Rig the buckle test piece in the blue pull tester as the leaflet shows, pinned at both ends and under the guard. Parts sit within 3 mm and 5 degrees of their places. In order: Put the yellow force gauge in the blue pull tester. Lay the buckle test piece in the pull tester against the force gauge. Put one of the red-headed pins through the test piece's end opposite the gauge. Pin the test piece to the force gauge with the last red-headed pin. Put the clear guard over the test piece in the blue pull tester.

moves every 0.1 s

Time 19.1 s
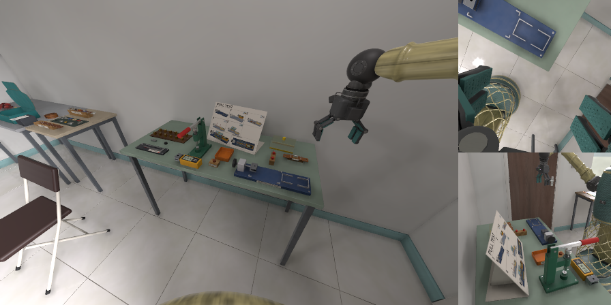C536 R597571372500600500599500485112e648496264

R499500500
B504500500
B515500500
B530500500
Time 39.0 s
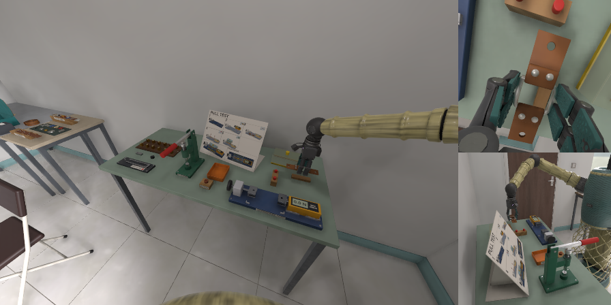C536 R595631401501600501535499594052e648530302

R461493468e498487493
R459498466e497490496
R459501465e495489498
R459501465e492488500
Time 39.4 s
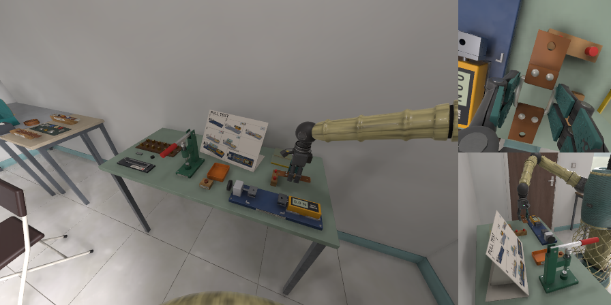C536 R580630387501600501535499594052e646524300

R459501465e491488501
R459501465e489488503
R459501465e487488505
R459501465e485489507
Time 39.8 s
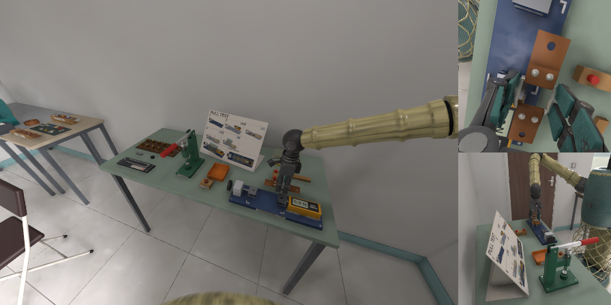C536 R560631370501600500535499594052e642518301

R459501466e483489508
R461503468499500500500e481490510
R466507472e481493512
R476516480
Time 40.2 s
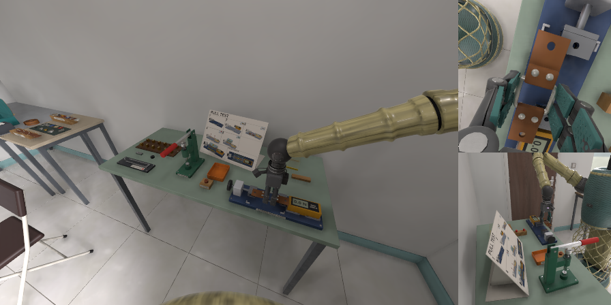C536 R544633357502600500535499594052e634513305

R486524489
R494524496
R498517500
R500508500
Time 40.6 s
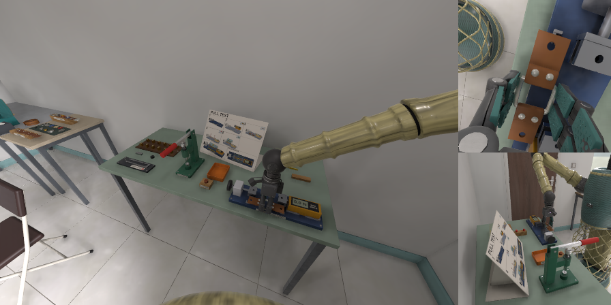C536 R542642355501600499535500594052e629515311

R500502500e503505501
Re503504500
hold
hold
hold
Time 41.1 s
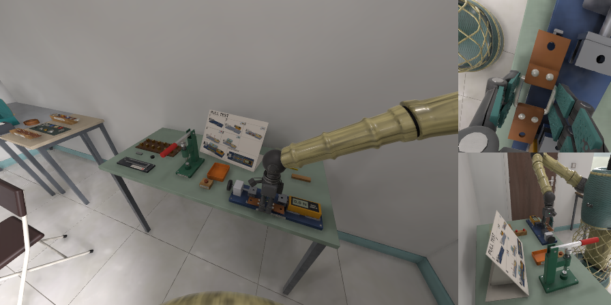C536 R542642355501600499535500594052e630516311

R498500501
R498500502
R499500503
R501500506
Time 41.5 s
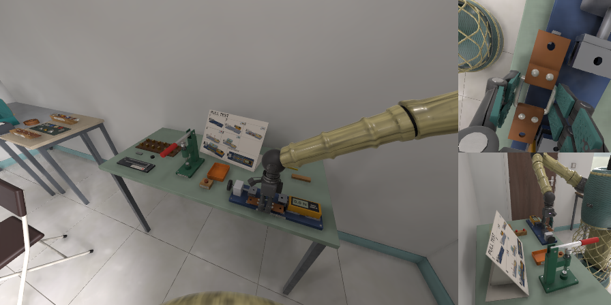C536 R541642356501600500535500594052e629516311

R504500511
R506499516
R508499521
R509500526502505500500
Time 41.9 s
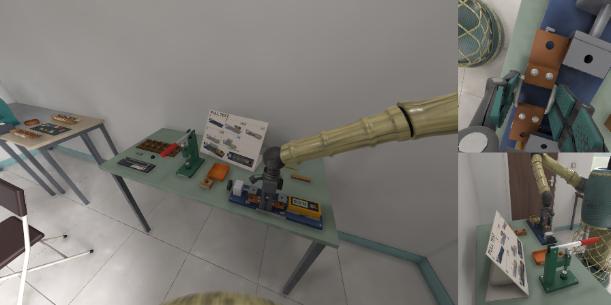C535 R543642360501600497528502596054e630518313

R507501527e502504502
R505502523
R503501518
hold
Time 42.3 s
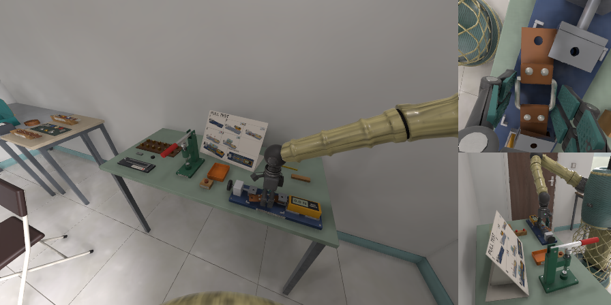C535 R545643364500600497528503596061e631521315

hold
R500500510
R498499503
R496498498
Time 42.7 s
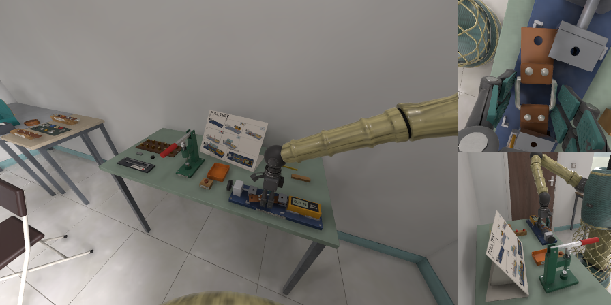C535 R545643363501600498531501595061e631519313

R495497494
R494498491
R496499491e500498498
R498500493
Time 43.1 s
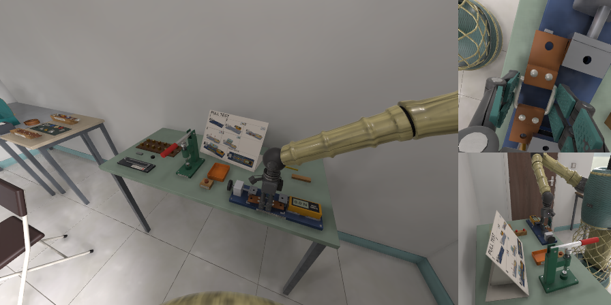C535 R542642358501600500532500595052e630517312

R499500494
R497499494
R497499495
hold
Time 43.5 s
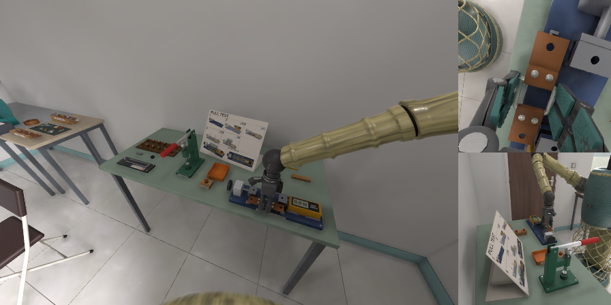C536 R542642356501600500535500594052e629516311

hold
hold
hold
hold
R499500499500500501500
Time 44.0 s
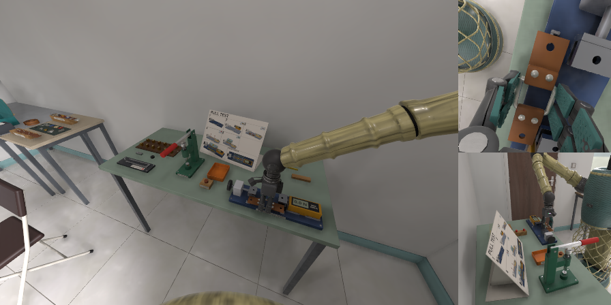C536 R542642356501600500535500594052e629516311

R498500498
R499500500501501501500
R501500504
R502500505500500500500
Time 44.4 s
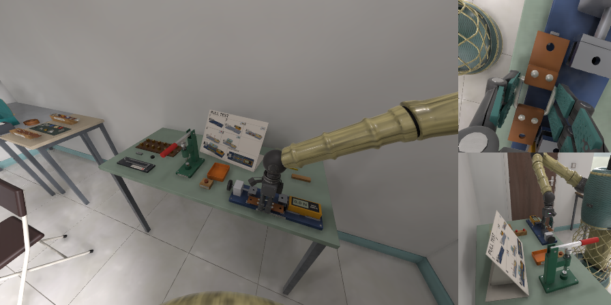C536 R541643356499600501536500593052e630516311

R502500505
R502499505
R502499505
R502500505
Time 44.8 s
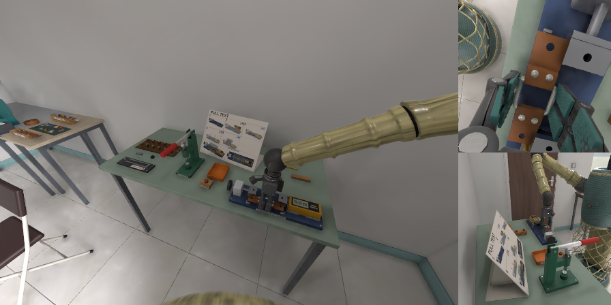C536 R542643358499600500535500594052e630517311

R502500506
R501500506
R501500505
R502499504
